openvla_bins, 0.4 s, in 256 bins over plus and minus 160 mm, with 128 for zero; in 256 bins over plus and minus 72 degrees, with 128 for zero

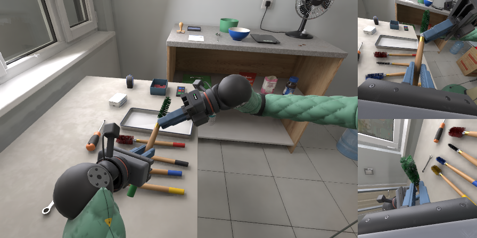R -41 11 546, -91 41 10, 27 40 88, 11. L -85 85 516, 33 -15 93, 92 25 -28, 17. Camera 577, 4 -81 -59

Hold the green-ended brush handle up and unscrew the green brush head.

129 128 129 133 113 134 0 128 128 128 128 128 128 0
